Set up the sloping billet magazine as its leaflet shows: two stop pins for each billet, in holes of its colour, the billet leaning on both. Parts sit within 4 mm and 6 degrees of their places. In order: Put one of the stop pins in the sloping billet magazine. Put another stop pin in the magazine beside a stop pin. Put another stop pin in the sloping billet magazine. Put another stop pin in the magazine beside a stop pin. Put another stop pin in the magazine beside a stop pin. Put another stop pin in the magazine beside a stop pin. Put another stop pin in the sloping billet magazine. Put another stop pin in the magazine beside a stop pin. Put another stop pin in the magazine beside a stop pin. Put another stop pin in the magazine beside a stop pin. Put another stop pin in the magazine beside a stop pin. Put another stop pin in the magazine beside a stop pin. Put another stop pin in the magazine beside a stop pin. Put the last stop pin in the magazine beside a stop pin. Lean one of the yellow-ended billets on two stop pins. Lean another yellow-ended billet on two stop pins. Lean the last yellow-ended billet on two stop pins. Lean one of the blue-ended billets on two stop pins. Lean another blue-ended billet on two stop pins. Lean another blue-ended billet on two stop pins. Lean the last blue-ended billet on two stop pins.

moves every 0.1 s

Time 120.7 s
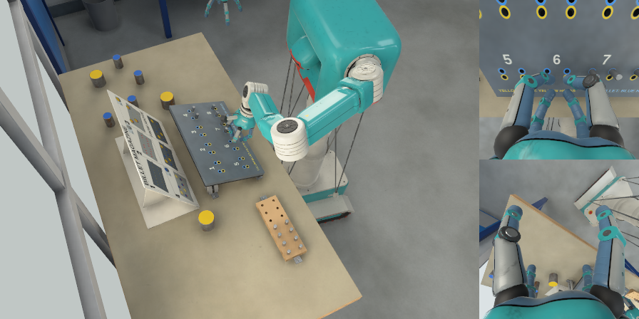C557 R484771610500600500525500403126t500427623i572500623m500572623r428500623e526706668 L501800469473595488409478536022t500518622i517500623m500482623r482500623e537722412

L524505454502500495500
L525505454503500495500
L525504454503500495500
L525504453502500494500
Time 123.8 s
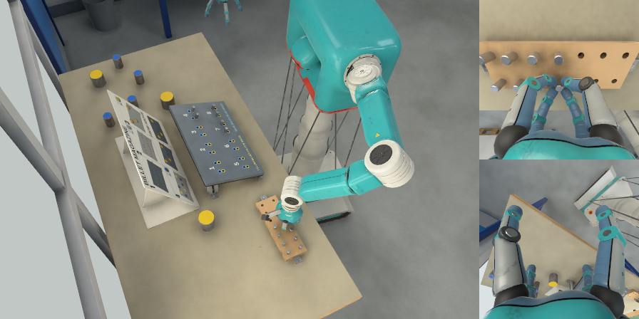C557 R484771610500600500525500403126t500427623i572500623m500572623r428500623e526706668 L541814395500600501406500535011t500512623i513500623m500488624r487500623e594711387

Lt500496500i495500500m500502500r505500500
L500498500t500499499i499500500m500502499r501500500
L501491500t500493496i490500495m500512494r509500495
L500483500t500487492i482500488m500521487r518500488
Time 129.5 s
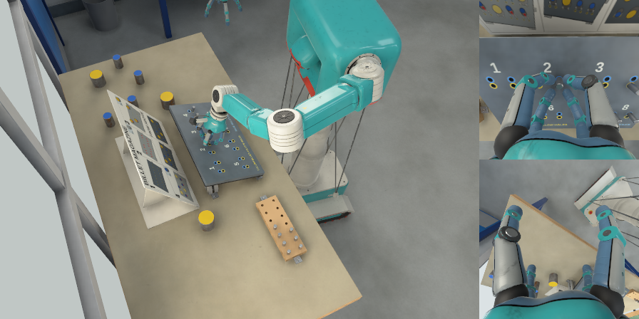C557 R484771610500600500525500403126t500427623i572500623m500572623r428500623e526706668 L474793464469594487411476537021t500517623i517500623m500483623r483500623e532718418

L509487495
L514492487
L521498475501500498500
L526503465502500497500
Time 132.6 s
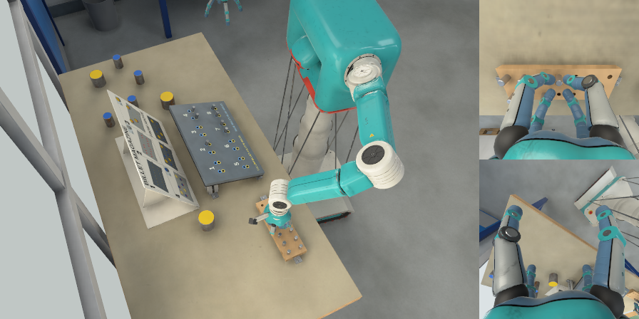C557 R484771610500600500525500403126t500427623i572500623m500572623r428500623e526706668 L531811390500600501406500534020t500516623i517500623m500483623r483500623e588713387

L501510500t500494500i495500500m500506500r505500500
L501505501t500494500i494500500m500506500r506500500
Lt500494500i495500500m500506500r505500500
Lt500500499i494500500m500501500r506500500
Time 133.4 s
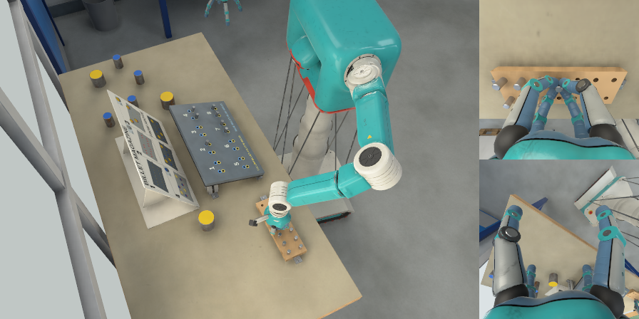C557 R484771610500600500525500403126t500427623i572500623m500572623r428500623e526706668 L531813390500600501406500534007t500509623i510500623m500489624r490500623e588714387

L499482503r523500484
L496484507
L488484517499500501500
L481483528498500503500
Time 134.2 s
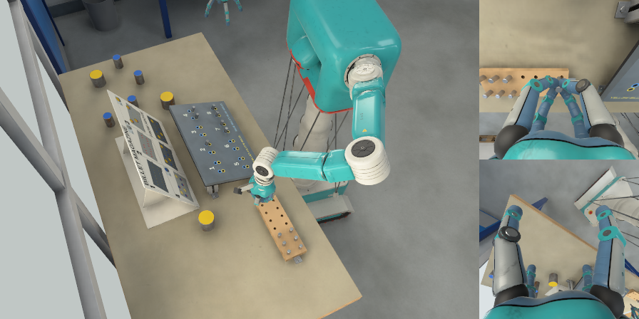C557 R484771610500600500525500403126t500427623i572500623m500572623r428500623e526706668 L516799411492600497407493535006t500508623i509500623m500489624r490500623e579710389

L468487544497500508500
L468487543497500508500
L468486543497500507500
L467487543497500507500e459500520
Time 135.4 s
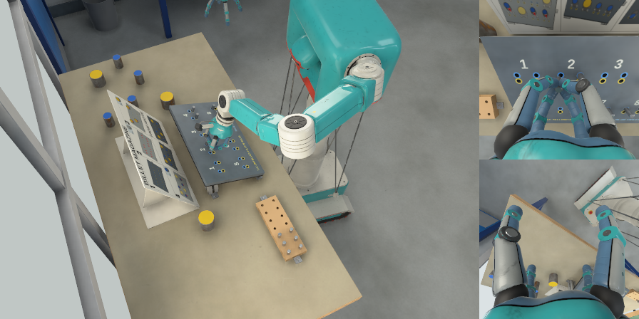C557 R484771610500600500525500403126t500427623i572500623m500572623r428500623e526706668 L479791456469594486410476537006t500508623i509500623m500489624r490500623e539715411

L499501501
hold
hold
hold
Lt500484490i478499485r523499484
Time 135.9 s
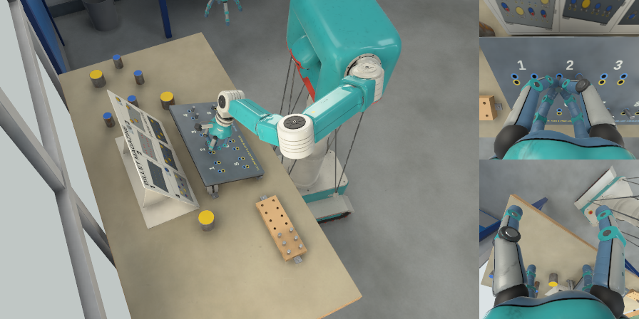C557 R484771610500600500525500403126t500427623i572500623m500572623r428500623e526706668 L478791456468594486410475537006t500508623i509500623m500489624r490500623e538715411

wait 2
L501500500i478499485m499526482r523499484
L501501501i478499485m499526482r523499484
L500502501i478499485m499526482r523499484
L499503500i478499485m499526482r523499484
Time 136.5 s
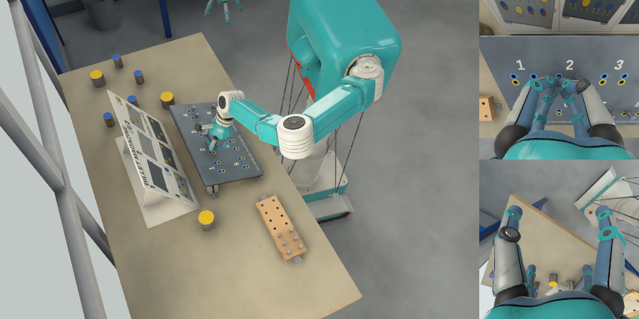C557 R484771610500600500525500403126t500427623i572500623m500572623r428500623e526706668 L478792456468594486410475537006t500508623i509500623m500489623r490500623e538716411

L499505499i478499485m499526482r523499484
L499505499i478499485m499526482r523499484
Li478499486m499526482r523499484
Li478499486m499526482r523499484
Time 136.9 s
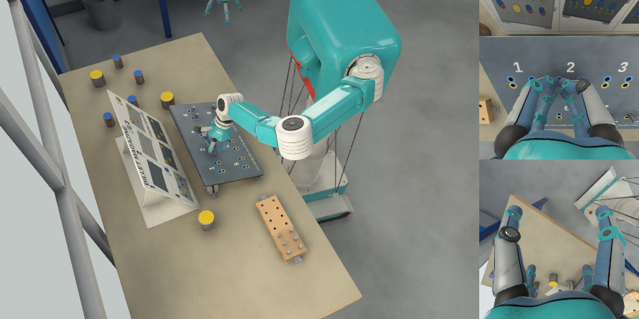C557 R484771610500600500525500403126t500427623i572500623m500572623r428500623e526706668 L477795455468594486410475537006t500508623i509500623m500489623r490500623e538717412

Li478498486m499526482r523498484
Li478498485m499526482r523498484
L500499500i478498485m499526482r523498484
L500501500i478498485m499526481r523498484
L499503500i478498485m499526482r523498484
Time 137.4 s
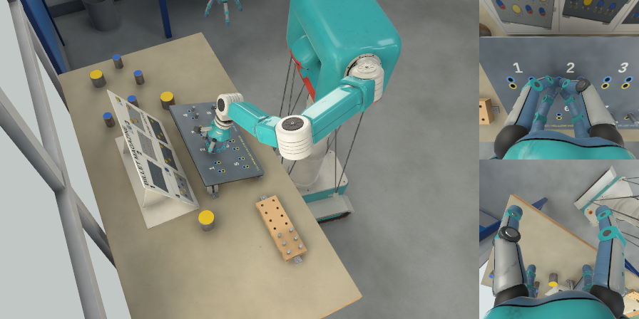C557 R484771610500600500525500403126t500427623i572500623m500572623r428500623e526706668 L477795455468594486410475537006t500509623i509500623m500489623r490500623e538718412

L499503499i478498485m499526482r523498484
L500502499t500488493i483499490m499521488r518499489
Lt500496498i494499497m500507497r506499497
L501499500t500501500i501500500m500499500r499500500
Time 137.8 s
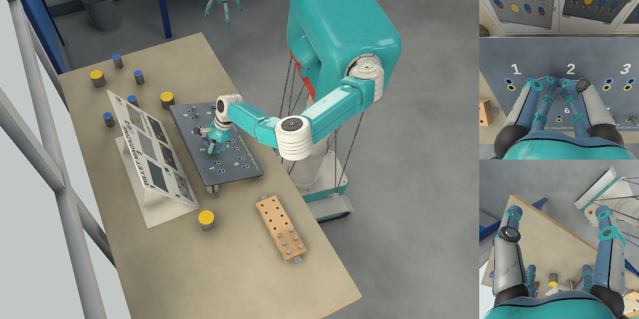C557 R484771611500600500525500403126t500427623i572500623m500572623r428500623e526706668 L477796455468594486411475537007t500509623i510500623m500489624r490500623e537718412

Lt500502500i502500500m500498500r498500500
Lt500503500i503500500m500497500r497500500
Lt500504499i504500499m500496499r496500499
Lt500507500i506500500m500495500r494500500
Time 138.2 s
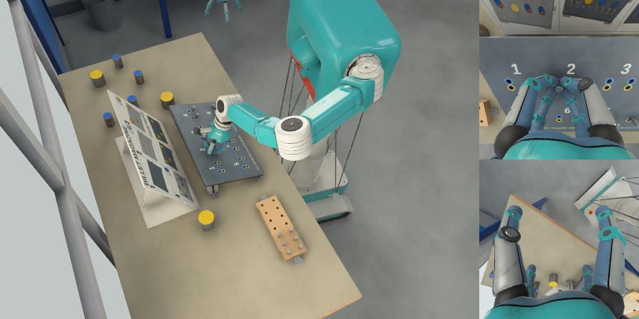C557 R484771610500600500525500403126t500427623i572500623m500572623r428500623e526706668 L477796455468594486410475537014t500513623i513500623m500486624r487500623e537718412

Lt500505500m500496500r496500500
L502495501m500498500
L504488502i501500500e501489500
L507485500e503488498
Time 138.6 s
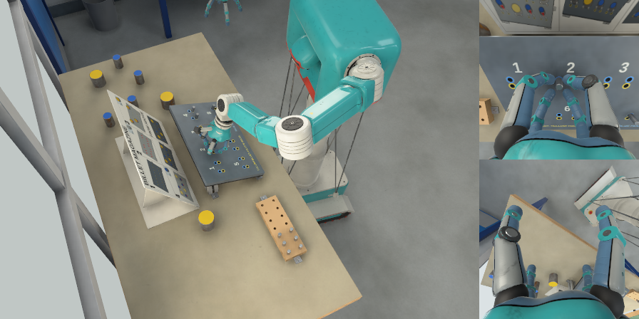C557 R484771610500600500525500403126t500427623i572500623m500572623r428500623e526706668 L477794455468594486410475537022t500517623i518500623m500482623r483500623e538716412

L510487497
L516493488500500499500
L523500478501500498500
L529506469502500496500
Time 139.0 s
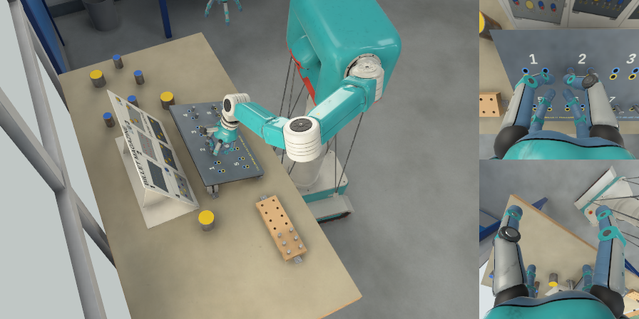C557 R484771611500600500525500403126t500427623i572500623m500572623r428500623e526706668 L484792450470594487410476537022t500518623i517500623m500482623r483500623e544714406

L533509464502500495500
L535511462502500495500
L536511461502500494500
L536510460503500494500e540495480
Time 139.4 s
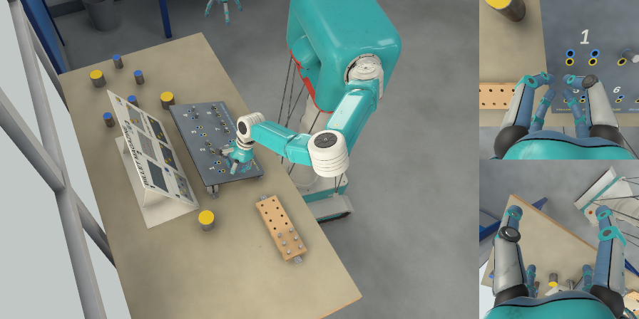C557 R484771610500600500525500403126t500427623i572500623m500572623r428500623e526706668 L500797434477597490408482536022t500518623i517500623m500482623r483500623e560714395

L536509461503500494500e540493483
L537509461503500493500e538494487
L536508461503500493500
L536506461503500494500
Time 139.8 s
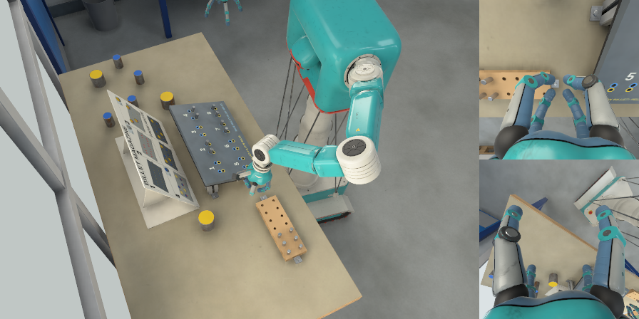C557 R484771610500600500525500403126t500427623i572500623m500572623r428500623e526706668 L516801417486599495407489535022t500518623i517500623m500482623r483500623e577711389

L537506460502500494500
L537505460502500494500
L536504461503500494500
L535505463502500495500
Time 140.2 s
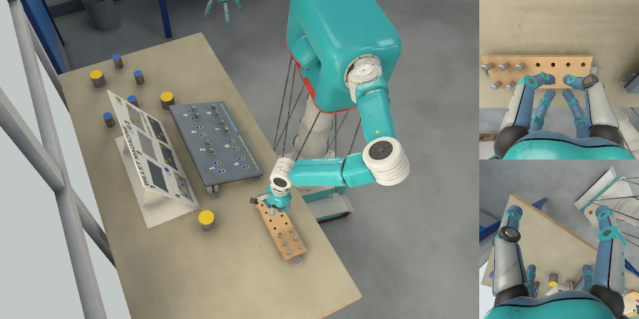C557 R484771610500600500525500403126t500427623i572500623m500572623r428500623e526706668 L532804400495600499406496535022t500518623i517500623m500482623r483500623e593709388

L532506466502500496500
L525506474501500497500
L516507484
L508506492500500499500
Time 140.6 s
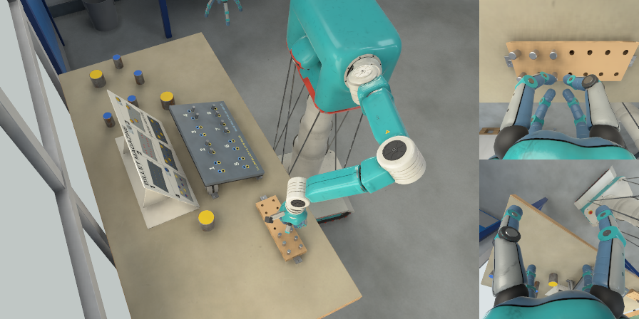C557 R484771610500600500525500403126t500427623i572500623m500572623r428500623e526706668 L543807389499600500406499535022t500518623i517500623m500482623r483500623e600708388

L504504496
L502502498
hold
hold
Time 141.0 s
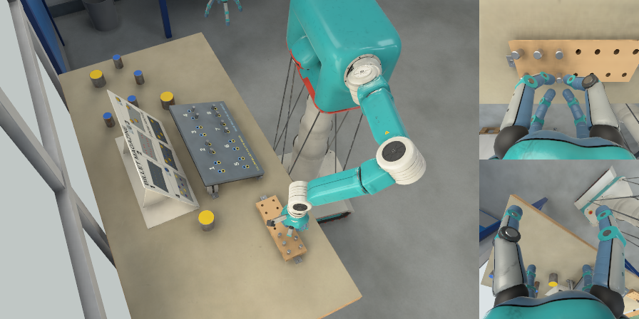C557 R484771610500600500525500403126t500427623i572500623m500572623r428500623e526706668 L544809387500600501406500535022t500518623i517500623m500482623r483500623e600709388

hold
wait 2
L500505501
L501511501500500501500t500496500i496500500m500505500r504500500
L501513500t500495500
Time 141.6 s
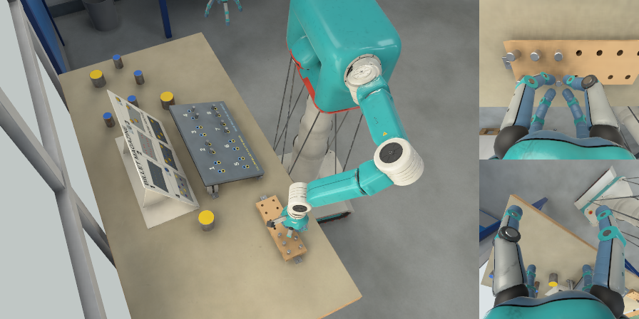C557 R484771610500600500525500403126t500427623i572500623m500572623r428500623e526706668 L544812388499600501406499535018t500516623i516500623m500484624r484500623e599710388

L500510500t500495500i495500500m500506500r505500500
L500505500t500495500i495500500m500506500r505500500
L501501500t500495500i495500500m500506500r505500500
Li495500500m500502499r505500500
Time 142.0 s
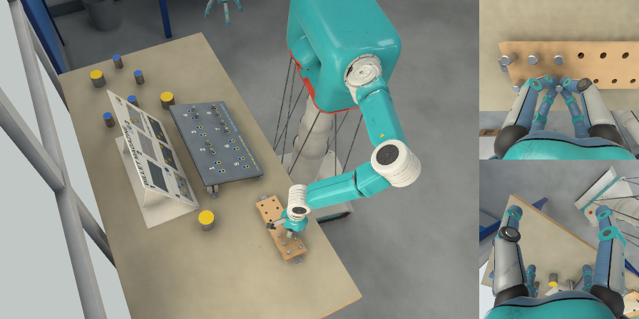C557 R484771610500600500525500403126t500427623i572500623m500572623r428500623e526706668 L544814388499600500406499535009t500511624i512500624m500489625r489500624e598711387

Lt500497498i496500498m500506497r504500498
L501498500t500490494i487500492m500516491r513500492
L500491500t500485490i479500485m500524484r521500485
L500483501t500483489i477500484m500526482r523500484
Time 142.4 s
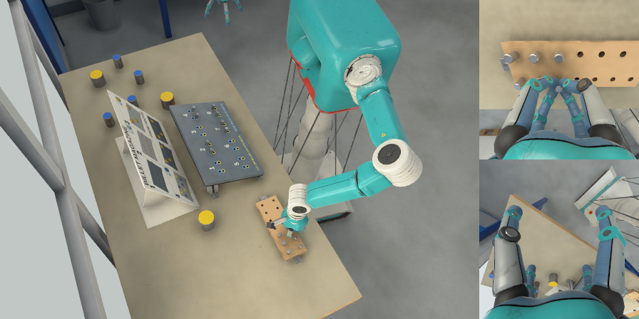C557 R484771610500600500525500403126t500427623i572500623m500572623r428500623e526706668 L544812388499600501406499535006t500509623i510500623m500490623r490500622e598710387

L499482504r522500485
L497486509m500525483
L491488520500500501500e494494501
L485490532499500502500e490497500
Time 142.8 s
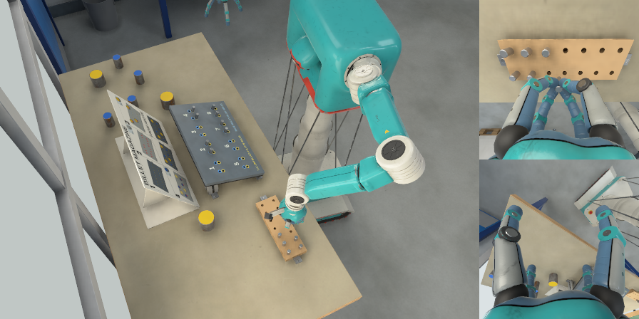C557 R484771610500600500525500403126t500427623i572500623m500572623r428500623e526706668 L541806394498600500406498535006t500509623i510500623m500490623r490500622e599708388

L480492543498500504500e485503499
L479494549498500505500e479505499
L477494550497500505500e471505500
L475494549497500506500e466508502
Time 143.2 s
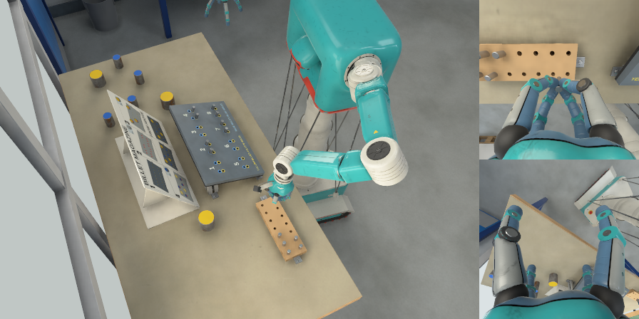C557 R484771610500600500525500403126t500427623i572500623m500572623r428500623e526706668 L531804415491600496407493536006t500509623i510500623m500490623r490500622e590709388

L475494550498500506500e461509505
L476493550498499506500
L476492550497499507500
L476492551497500507500
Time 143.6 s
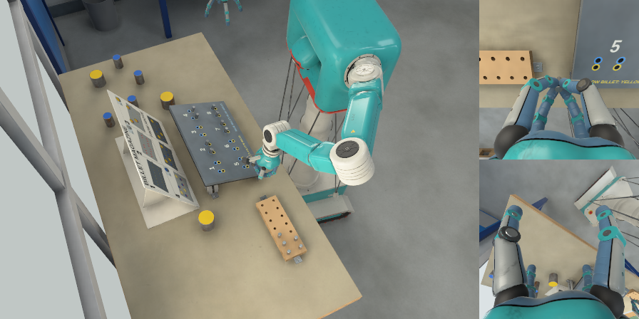C557 R484771610500600500525500403126t500427623i572500623m500572623r428500623e526706668 L520801437482598492408486536006t500509623i510500623m500490623r490500622e572714390

L476493550498500506500
L476493550498500506500e450510525
L476493550497500506500e449509531
L476494550497500506500e451511536
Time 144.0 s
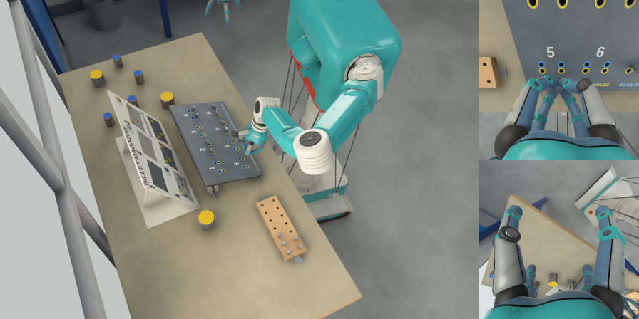C557 R484771610500600500525500403126t500427623i572500623m500572623r428500623e526706668 L508799459473596488409479537006t500509623i510500623m500490623r490500622e550719401

L478498547498500505500e459511535
L481500541499500504500e466509535
L485502529
L490504517500500501500
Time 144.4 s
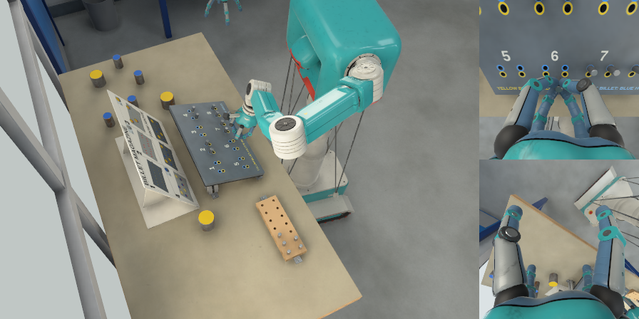C557 R484771611500600500525500403126t500427623i572500623m500572623r428500623e526706668 L500800474469594486410476537006t500509623i510500623m500490623r490500622e534723415

L495504508
L498503503
L500501501
L501500501
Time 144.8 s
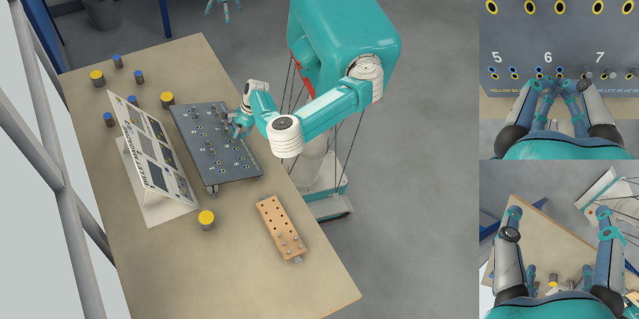C557 R484771610500600500525500403126t500427623i572500623m500572623r428500623e526706668 L499801476469594486410476537006t500509623i510500623m500490623r490500622e533724418

hold
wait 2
L500499500
L500500501
L500502501
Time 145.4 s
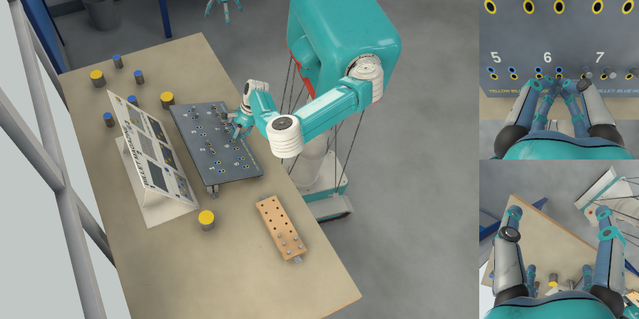C557 R484771610500600500525500403126t500427623i572500623m500572623r428500623e526706668 L499802476469594486410476537006t500509623i510500623m500490623r490500622e532725418

L499504499
L498505499
L499504499
L500502500
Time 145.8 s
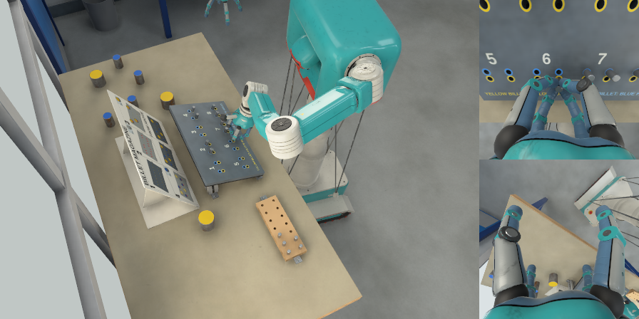C557 R484771610500600500525500403126t500427623i572500623m500572623r428500623e526706668 L498804475469594486410476537006t500509623i510500623m500490623r490500622e532726418

L500500500
hold
hold
L500501500
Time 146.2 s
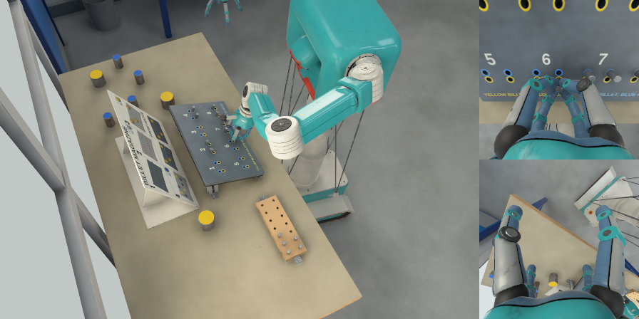C557 R484771610500600500525500403126t500427623i572500623m500572623r428500623e526706668 L498804475469594486410476537006t500509623i510500623m500490623r490500622e532727418

L499503500
L499503500
L500502500t500488493i482499489m501520487r517499490
L500500500t500496498i494500497m500507497r506500497
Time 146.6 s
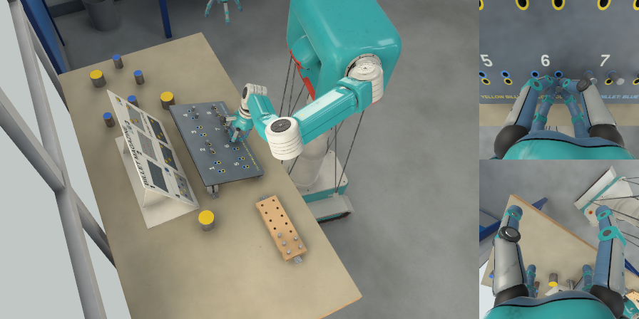C557 R484771610500600500525500403126t500427623i572500623m500572623r428500623e526706668 L497806475469594486410476537006t500509623i510500623m500490623r490500622e532728418

L501499500t500501500i501500500m500499500r499500500
Lt500502500i502500500m500498500r498500500
Lt500503500i503500500m500497500r497500500
Lt500504500i504500500m500496500r496500500
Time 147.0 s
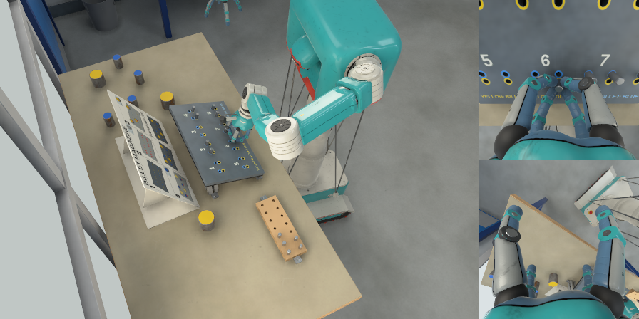C557 R484771610500600500525500403126t500427623i572500623m500572623r428500623e526706668 L497806475469594486410476537012t500513623i513500623m500487624r488500623e532728418

Lt500505500i505500500m500494500r494500500
L500498500t500504500r496500500
L502494501m500497499
L504487502
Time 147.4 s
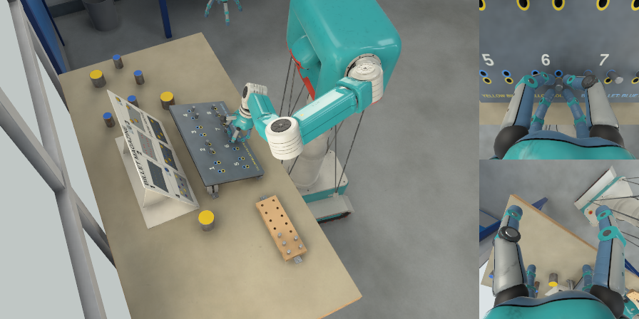C557 R484771610500600500525500403126t500427623i572500623m500572623r428500623e526706668 L498805475469594486410476537022t500517623i517500623m500482623r483500623e532727418

L506485498r499500500
L508487493
L511492481500500499500
L515495468501500498500
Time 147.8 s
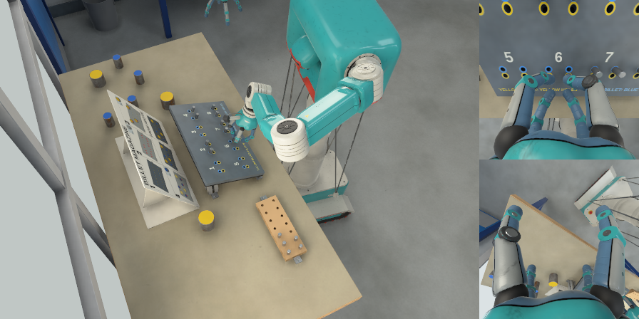C557 R484771611500600500525500403126t500427623i572500623m500572623r428500623e526706668 L501800470470594486410476537022t500517623i518500623m500482623r483500623e536724414

L518499457502500496500e533489466
L519502451502500495500e541487463
L520503448502500495500e545488466
L520504448503500495500e547489471
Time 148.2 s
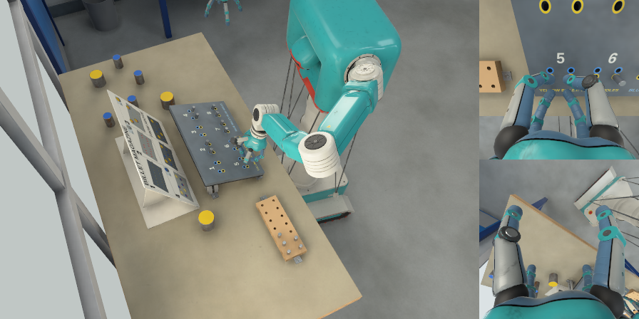C557 R484771610500600500525500403126t500427623i572500623m500572623r428500623e526706668 L510801448476597490409481536022t500517623i518500623m500482623r482500623e553719399

L519503449503500494500e546489476
L519503448503500494500e543488482
L519503448503500494500
L519503448503500494500
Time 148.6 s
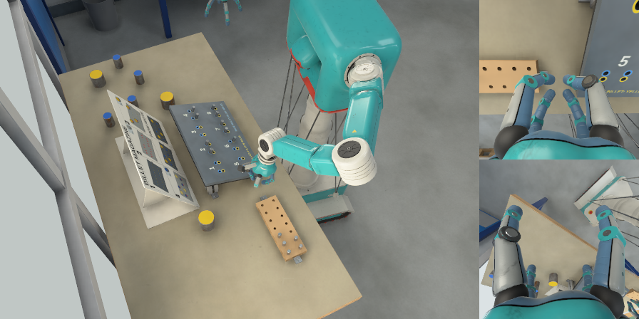C557 R484771610500600500525500403126t500427623i572500623m500572623r428500623e526706668 L519803426485599495407487535022t500517623i518500623m500482623r482500623e573713390

L519502448502500493500
L519502449502500493500
L518502449502500494500
L518501448502500495500
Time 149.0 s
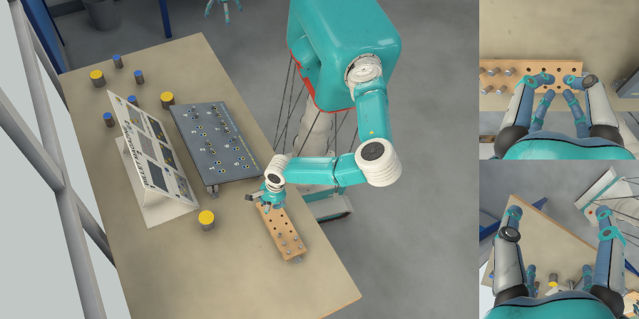C557 R484771610500600500525500403126t500427623i572500623m500572623r428500623e526706668 L527805403494600498406495534022t500517623i518500623m500482623r482500623e587710388

L518502451502501495500
L516503455502501496500
L512504465501500497500
L507505478
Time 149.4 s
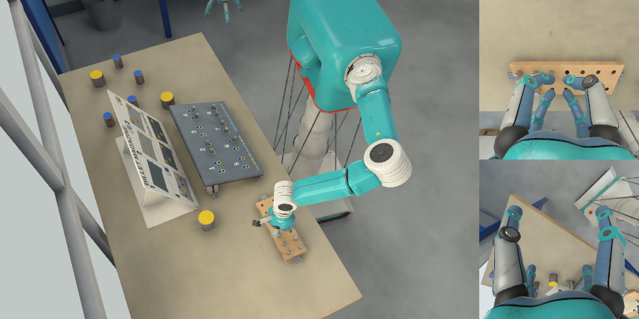C557 R484771610500600500525500403126t500427623i572500623m500572623r428500623e526706668 L534807385499600501406499534022t500517623i518500623m500482623r482500623e593710387

L504505488
L502504495
L502502498
hold
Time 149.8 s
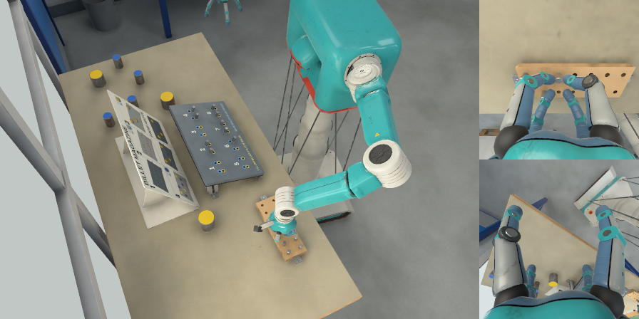C557 R484771610500600500525500403126t500427623i572500623m500572623r428500623e526706668 L534809383499600501406499535022t500517623i518500623m500482623r482500623e593711387

hold
L500499500
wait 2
L501500501
L501505501500500499500
L500510500t500496500i496500500m500503500r503500500e492504500
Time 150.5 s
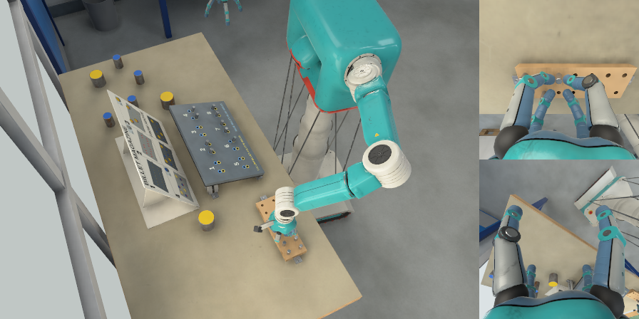C557 R484771610500600500525500403126t500427623i572500623m500572623r428500623e526706668 L534810383500600501406500535022t500517623i518500623m500482623r482500623e592712387

L500511500t500495500i495500500m500504500r504500500e493504500
L500509500t500495500e495504500
L501505500t500495500i495500500m500504500r504500500e497503500
L500501500t500495500i495500500m500504500r504500500e499501500
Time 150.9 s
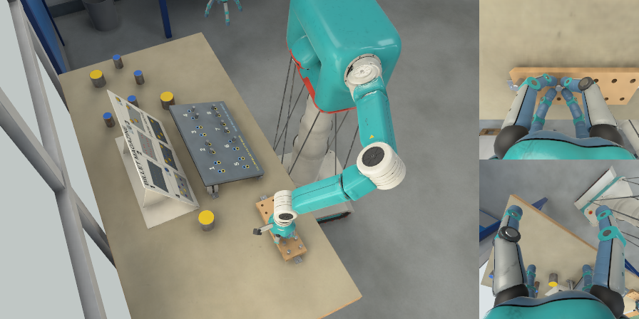C557 R484771610500600500525500403126t500427623i572500623m500572623r428500623e526706668 L534814383500600501406500535013t500512623i513500623m500486623r486500623e589714387

Lt500495500i495500500m500504500r504500500e500500500
Lt500500499i499500500m500499500r505500500
L501498500t500498499i498500499m500502499r501500500
L501491500t500492496i488500494m500511495r509500495
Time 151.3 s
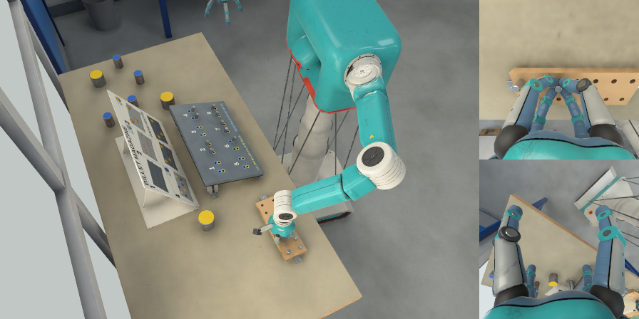C557 R484771610500600500525500403126t500427623i572500623m500572623r428500623e526706668 L534814383500600501406500535010t500510623i511500624m500486623r489500624e589714387

L501483500t500486493i480500488m500520489r517500489
L500482503t500488493m500518490
L498486507i483500489
L495488517499501501500
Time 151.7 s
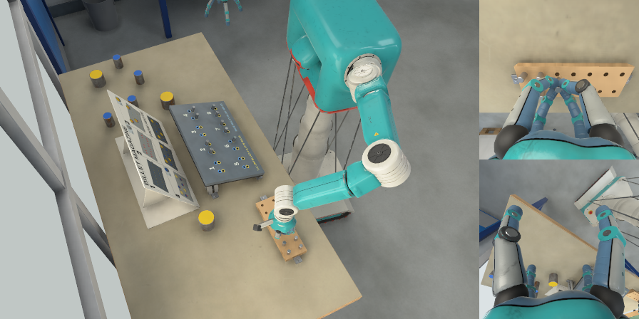C557 R484771610500600500525500403126t500427623i572500623m500572623r428500623e526706668 L534808384500600500406500535007t500508623i509500623m500488623r490500623e592711387

L492489529499501502500
L488490540499500504500
L486492547498500505500
L485493550497500505500e482499502
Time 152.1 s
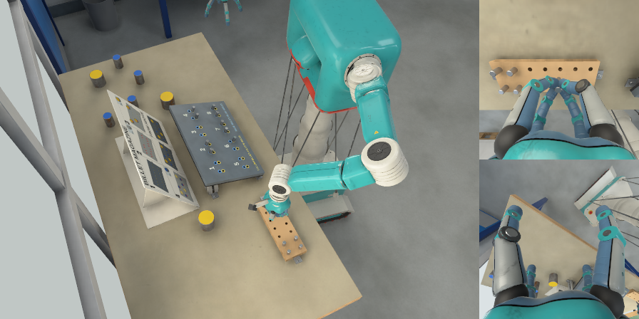C557 R484771610500600500525500403126t500427623i572500623m500572623r428500623e526706668 L529804400495600498407496535007t500508623i509500623m500488623r490500623e590710388

L484494550497500506500e477500503
L484494550498500506500
L484493551498499507500
L484493550497499507500
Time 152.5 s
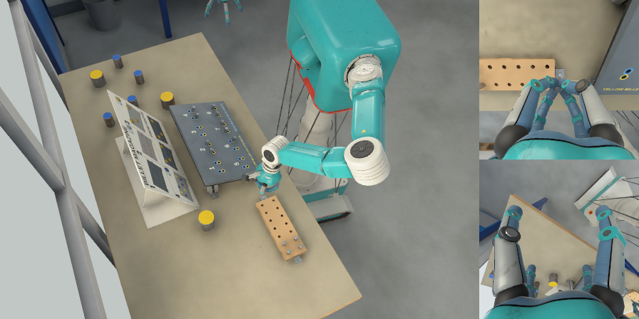C557 R484771610500600500525500403126t500427623i572500623m500572623r428500623e526706668 L521802422486599494407489536007t500508623i509500623m500488623r490500623e579711389

L484493550497500507500
L483493550498500507500e458509515
L483493549498500506500e455507519
L483494550497500506500
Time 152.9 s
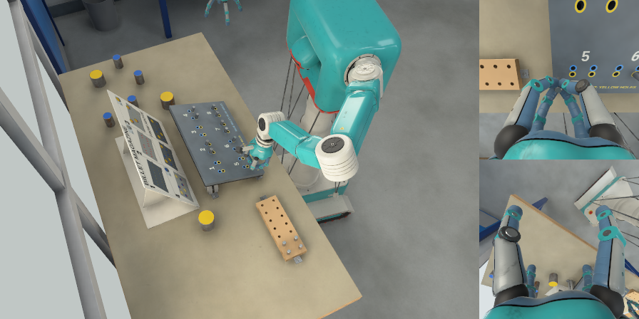C557 R484771610500600500525500403126t500427623i572500623m500572623r428500623e526706668 L513799444476597490409482537007t500508623i509500623m500488623r490500623e560715395

L483495549498500506500
L484498544498500505500
L485500537499500504500
L489503525e477507522
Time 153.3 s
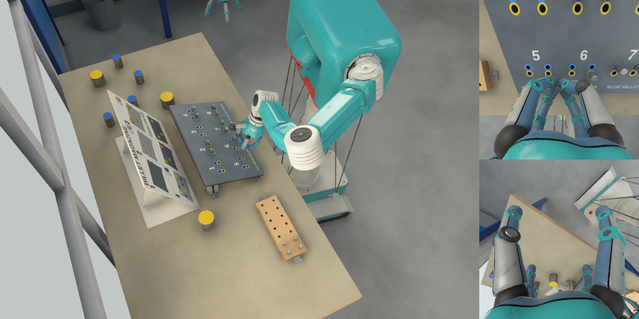C557 R484771610500600500525500403126t500427623i572500623m500572623r428500623e526706668 L505799463469594487410476537007t500508623i509500623m500488623r490500623e543721407

L493505514500500501500
L497504506i484499490m500518489r516499490
L499502502
L500501501
